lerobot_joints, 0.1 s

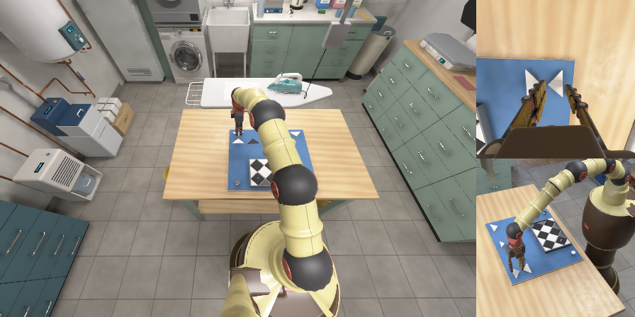R joints -14 54 19 51 0 56 -80, 788 188 945, 0 0 -100, 100 7 0, 44. Torso joints 333. Base. Camera 50 194 1808, 51 0 -86, 0 -100 0
{"j1.pos": -13.8, "j2.pos": 53.8, "j3.pos": 18.8, "j4.pos": 51.3, "j5.pos": 0.1, "j6.pos": 55.7, "j7.pos": -80.2, "grip.pos": 33, "t1.pos": 332.9, "forward.pos": 0.0, "left.pos": 0.0, "turn_left.pos": 0.0}

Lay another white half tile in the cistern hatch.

{"j1.pos": -13.8, "j2.pos": 54.9, "j3.pos": 18.8, "j4.pos": 50.7, "j5.pos": 0.1, "j6.pos": 55.3, "j7.pos": -80.2, "grip.pos": 33, "t1.pos": 332.9, "forward.pos": 0.1, "left.pos": 0.0, "turn_left.pos": 0.0}
